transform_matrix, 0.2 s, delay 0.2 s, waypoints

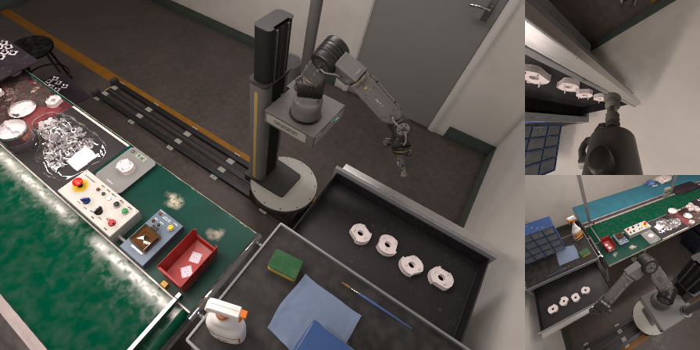R 588 -145 233, 50 -19 -84, 29 96 -4, 40. Base. Camera 586 -1063 1192, -35 48 -80, 78 62 4
matrix: -0.813 0.291 0.505 0.588 0.227 0.956 -0.187 -0.145 -0.537 -0.038 -0.843 0.233; gripper: 0.040
base: 0.000 0.000 0.000

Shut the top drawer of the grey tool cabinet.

matrix: -0.755 0.476 0.452 0.572 0.203 0.824 -0.529 -0.133 -0.624 -0.307 -0.718 0.218
base: 0.000 0.000 0.001
